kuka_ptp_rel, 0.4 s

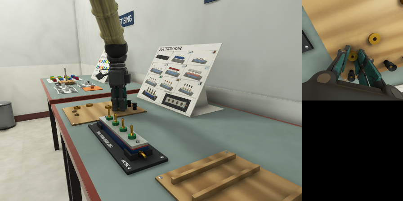R joints 122 2 33 90 -42 -46 91, 779 39 807, 0 0 -100, 66 75 0, 25. Torso joints 552. Camera 422 -679 1019, 57 79 -24, 81 -59 -2

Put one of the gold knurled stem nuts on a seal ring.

PTP_REL {A1 4.63, A2 4.91, A3 2.49, A4 3.64, A5 -1.50, A6 -4.08, A7 -7.59}
GRIP(0.0)
